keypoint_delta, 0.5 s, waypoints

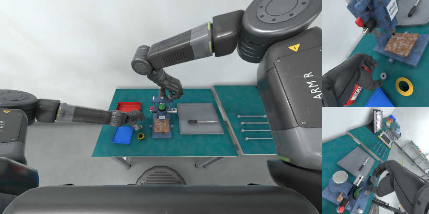R 48 383 359, 0 100 0, 100 0 7, 30, tips 15 24 124, 24 69 125, 7 69 126, -10 41 66, -21 39 60. L -144 632 349, 0 100 -1, -50 0 -87, 41, tips 15 -19 125, 24 -75 125, 6 -75 125, -10 -40 66, -21 -39 59. Base. Head 0 52. Camera 1443, 0 79 61, 100 0 0

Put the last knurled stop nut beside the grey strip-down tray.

R500501501513500500490500500t500504500i500493500m500494500r500500500l500500500 L500500500498500496502500504t500499500i500501500m500500500r500500499l500500500 B500500500
